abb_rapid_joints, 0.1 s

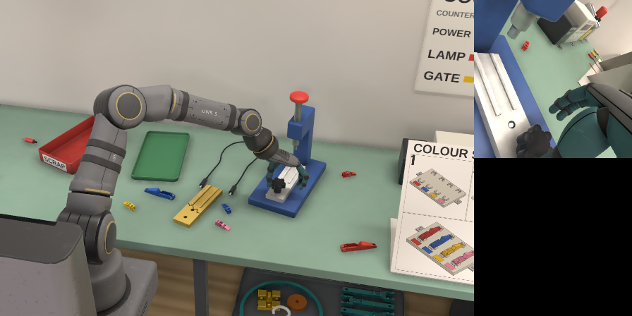R joints -2 43 -48 90 7 32 45, 472 -344 67, 1 0 -100, 19 -98 0, 63, tips 12 1 104, 18 76 105, 3 77 105. Torso joints 512. Base. Camera -762 -463 1010, 80 16 -58, 20 -98 1
MoveAbsJ [-2.1,42.8,-48.2,89.8,6.7,31.9,44.5], vmax, fine, tool0;
g_MoveTo 63.3;
Set_thumb [12.2,0.5,104.5];
Set_index [18.0,76.1,105.2];
Set_middle [3.2,76.8,104.8];
Set_torso [512.0];
Set_base [0.0,0.0,0.0];

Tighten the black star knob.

MoveAbsJ [-0.6,44.5,-47.3,86.5,7.3,33.2,44.6], vmax, fine, tool0;
g_MoveTo 62.7;
Set_thumb [12.9,1.0,103.9];
Set_index [18.0,76.0,105.0];
Set_middle [3.3,77.0,104.8];
Set_base [0.0,0.1,0.0];
